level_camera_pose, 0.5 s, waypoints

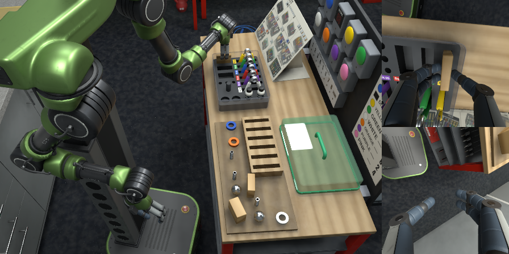R -195 1119 503, 34 94 -9, 91 -35 -24, 40, tips 0 -29 145, 12 28 146, -12 28 146. L 103 1132 1379, 0 100 -4, -5 4 100, 16, tips 0 18 146, 12 -15 147, -12 -15 147. Base. Camera 2077, -4 78 63, 100 6 0
R451780376534594491591465476040t500500500i500500500m500500500 L526783595500600496495504600016t500500500i500500500m500500500 B500500500

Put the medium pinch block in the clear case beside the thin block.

R451780376535593491590464476040 L526780594500600497495503600020t500501500i500497500m500497500
